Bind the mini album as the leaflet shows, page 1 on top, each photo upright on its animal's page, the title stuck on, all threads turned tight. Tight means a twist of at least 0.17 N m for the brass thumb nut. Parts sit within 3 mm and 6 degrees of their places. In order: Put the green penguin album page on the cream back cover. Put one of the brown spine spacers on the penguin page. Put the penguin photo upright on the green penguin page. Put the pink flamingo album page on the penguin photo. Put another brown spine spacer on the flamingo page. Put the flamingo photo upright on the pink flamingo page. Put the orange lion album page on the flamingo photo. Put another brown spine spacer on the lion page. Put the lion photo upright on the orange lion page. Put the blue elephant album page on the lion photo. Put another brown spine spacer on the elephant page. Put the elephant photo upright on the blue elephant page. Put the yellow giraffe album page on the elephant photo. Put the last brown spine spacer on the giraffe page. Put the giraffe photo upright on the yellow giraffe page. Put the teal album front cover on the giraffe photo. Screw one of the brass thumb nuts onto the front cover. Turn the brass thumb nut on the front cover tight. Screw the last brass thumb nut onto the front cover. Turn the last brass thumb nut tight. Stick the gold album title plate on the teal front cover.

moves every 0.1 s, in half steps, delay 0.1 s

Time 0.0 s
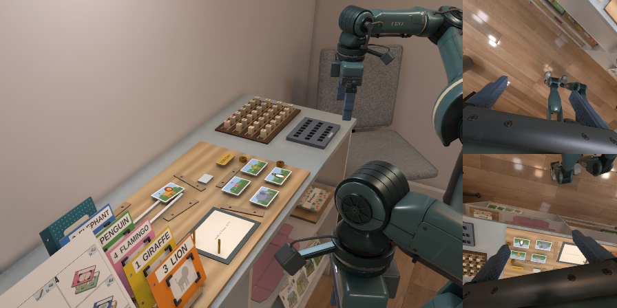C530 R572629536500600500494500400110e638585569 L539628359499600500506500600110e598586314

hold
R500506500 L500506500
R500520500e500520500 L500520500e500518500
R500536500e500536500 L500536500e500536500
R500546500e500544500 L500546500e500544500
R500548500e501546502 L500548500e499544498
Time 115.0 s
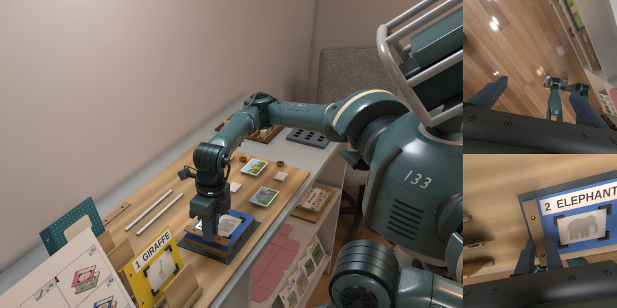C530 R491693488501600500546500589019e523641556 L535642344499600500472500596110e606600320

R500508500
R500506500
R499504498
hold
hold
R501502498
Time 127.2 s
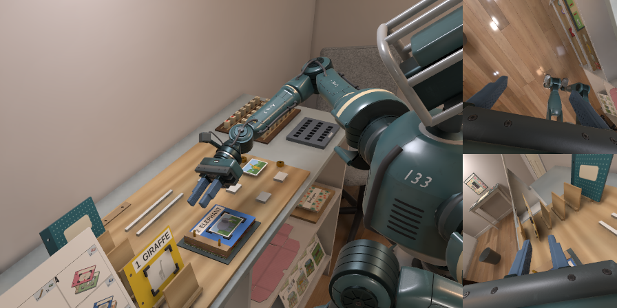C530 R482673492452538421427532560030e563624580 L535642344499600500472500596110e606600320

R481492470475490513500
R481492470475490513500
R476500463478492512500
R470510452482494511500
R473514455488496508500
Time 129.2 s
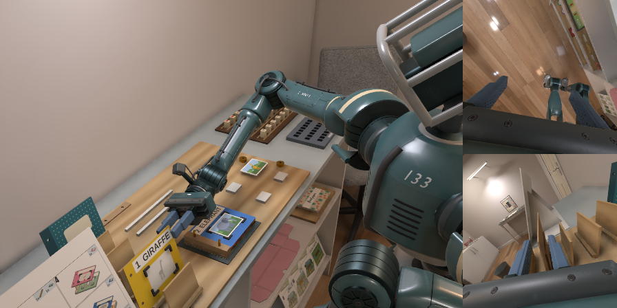C530 R467675468457509410417534543030e531629566 L535642344499600500472500596110e606600320

hold
R500500500
hold
hold
hold
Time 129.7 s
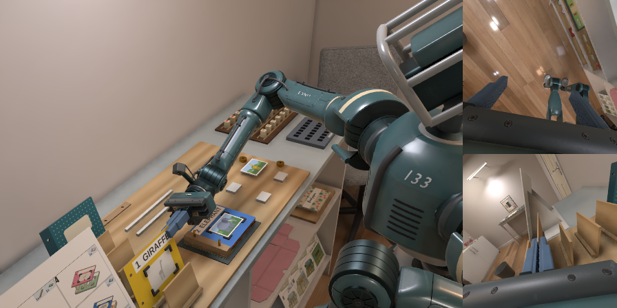C530 R467675468457509410417534543001e531629566 L535642344499600500472500596110e606600320

hold
hold
R499488502
R496476507
R497462519
R502452537
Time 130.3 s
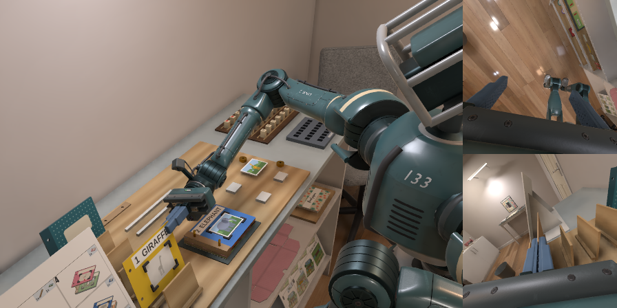C530 R467672469457509410417534543001e532628567 L535643344499600500472500596110e606600320

R517452562
R531462585
R543476598499500502500
R549488605
R552496602499498498500
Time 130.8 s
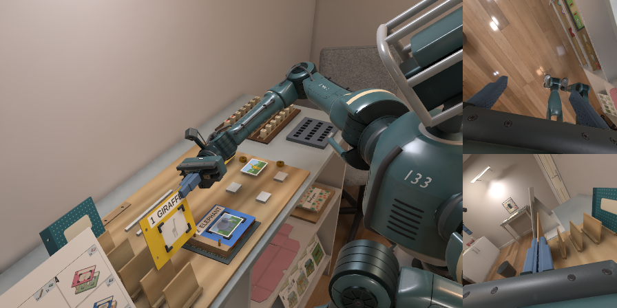C530 R475662490457509410416533544001e553627577 L535642344499600500472500596110e606600320

R550500594499496490500
R543508573497488474500
R535516553495478458500
R528522536492474448500
R525524524491476444500
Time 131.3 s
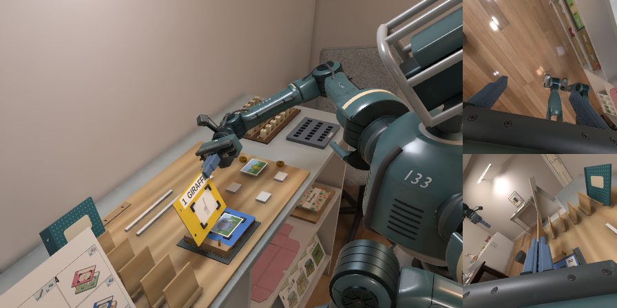C530 R487664511470515406423554533001e571627581 L535642344499600500472500596110e606600320

R522524521491486442500
R518522520490496441500
R514520521491508442500
R510520522491520444500
R510520522492530446500
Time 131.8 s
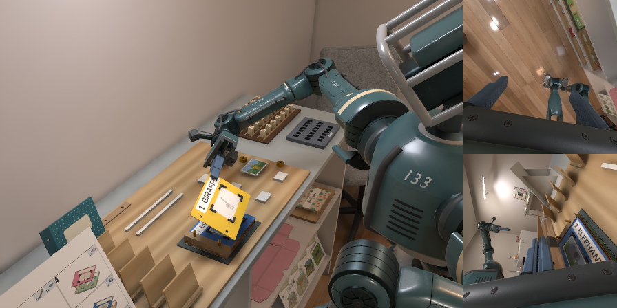C530 R492670517483518403462590523001e566625581 L535643344499600500472500596110e606600320

R508522521493536450500
R505532519494534456500
R505542517496528462500
R503540512498518476500
R503530503
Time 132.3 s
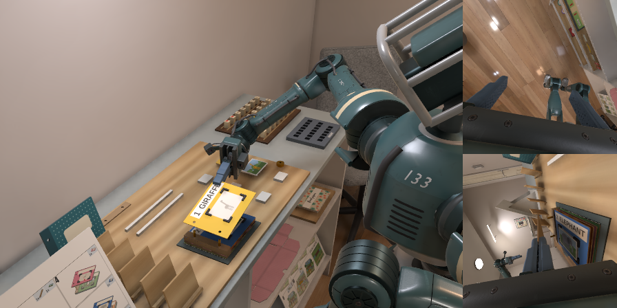C530 R494679523464523410509597521001e573622581 L535642344499600500472500596110e606600320

R502514499501502498500
R500504500
hold
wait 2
R499502498498498501500
R499504498
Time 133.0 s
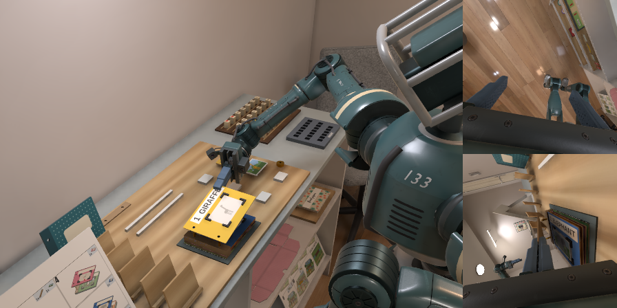C530 R494682523463525410512597522001e573622581 L535642344499600500472500596110e606600320

R500506500
R500508500
R500510500
R500510500
R500510500
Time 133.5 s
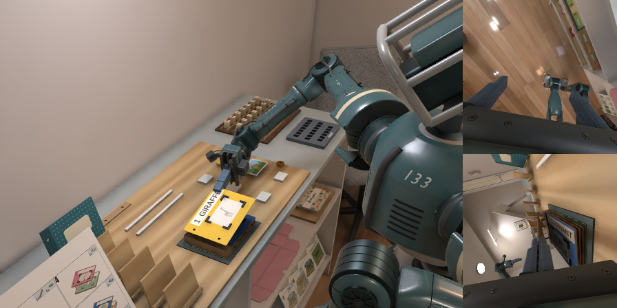C530 R494684522464524410512597521001e571623581 L535642344499600500472500596110e606600320

R500510500
R500510500
R500508500
R500508500
R500508500
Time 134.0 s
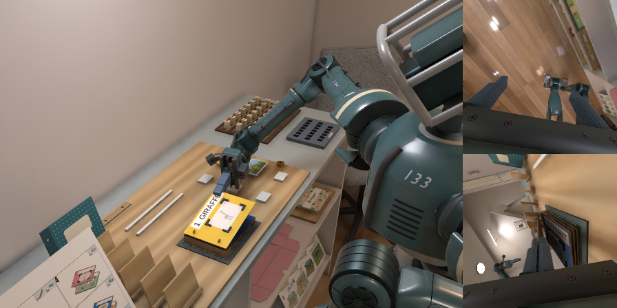C530 R494687522464523410511597521001e569623581 L535642344499600500472500596110e606600320

hold
hold
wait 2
R500496500
R500492500
hold
